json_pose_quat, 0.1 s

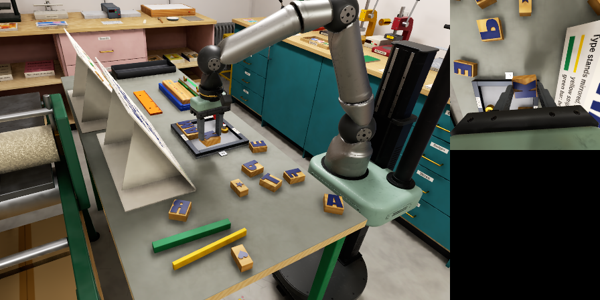R 507 -163 88, 0 0 -100, 100 8 0, 50. Base. Camera 891 556 556, -44 -72 -54, -87 50 5
{"arm": {"position": [0.507, -0.163, 0.088], "rotation": [0.000, -0.678, -0.735, 0.000], "gripper": 0.050}, "base": [0.000, 0.000, 0.000]}

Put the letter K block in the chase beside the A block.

{"arm": {"position": [0.506, -0.217, 0.087], "rotation": [0.000, -0.698, -0.716, 0.000], "gripper": 0.042}}
